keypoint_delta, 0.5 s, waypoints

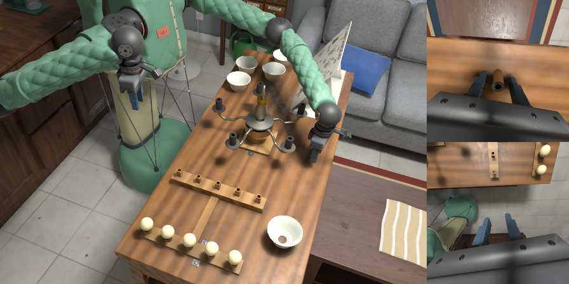R -226 749 901, 0 100 0, -20 0 -98, 32. L 408 1066 972, 0 100 0, -52 0 -85, 48. Camera 1101, 1 72 70, 100 -1 0

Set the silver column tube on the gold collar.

R501500500 L499500500527500541477500459
